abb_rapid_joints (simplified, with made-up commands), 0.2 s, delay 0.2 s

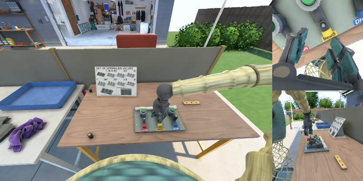R joints 119 50 59 139 -84 -71 128, 482 -151 127, 0 -1 -100, -70 -72 0, 51. Torso joints 606. Base. Head 0 41. Camera 135 -1 663, 76 -1 -65, -1 -100 0
MoveAbsJ [119.0,49.6,58.7,139.4,-84.3,-71.2,128.1], v10, fine, tool0;
g_MoveTo 51.3;
Set_torso [606.3];
Set_base [0.0,0.0,0.0];
Set_head [-0.4,40.9];

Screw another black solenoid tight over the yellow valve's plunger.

MoveAbsJ [115.0,35.8,63.9,137.9,-84.0,-68.1,112.5], v300, fine, tool0;
Set_base [0.1,0.0,0.0];
